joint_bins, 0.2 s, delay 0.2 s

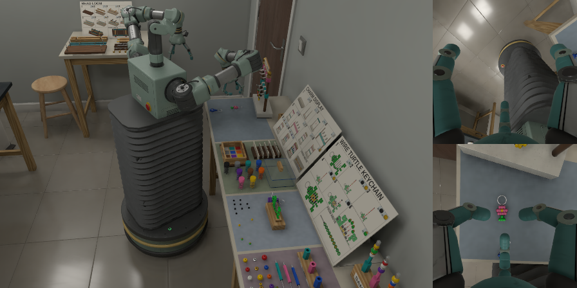R joints 108 10 -108 104 -126 103 21, 502 -38 905, 30 -22 -93, -76 -64 -10, 49, tips 0 -33 133, 28 16 133, -28 16 133. L joints 149 64 -125 128 157 -113 -127, 328 318 1036, 0 0 -100, 76 -65 0, 142, tips 0 82 146, 71 -41 147, -71 -41 147. Torso joints 277. Base. Camera -670 -1365 1867, 49 63 -61, 80 -60 3

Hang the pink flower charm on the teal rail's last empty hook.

116 135 133 117 143 118 104 87 128 128 128 128 128 128 128 128 128 128 128 128 128 128 128 128 255 128 128 128 128 128 128 128 128 128 128 128 128 128
